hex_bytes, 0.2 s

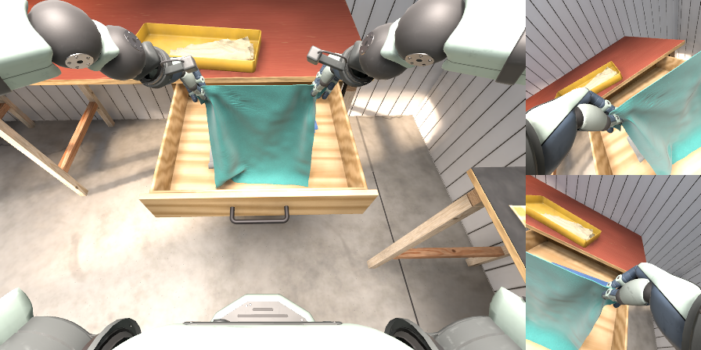R 114 364 438, -37 93 8, 20 0 98, 0, tips 15 38 105, 19 44 106, 4 34 103, -10 39 102. L -128 371 434, 38 93 1, 0 1 -100, 0, tips 12 -40 104, 19 -43 106, 3 -40 106, -11 -38 102. Base. Head 0 58. Camera 1370, 0 85 53, 100 0 0

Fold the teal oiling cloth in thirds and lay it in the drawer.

81E77A768800800800FE880080080080080080080080080080080080083D88A759800800800FFF800800800800800800800800800800800800800800800800800
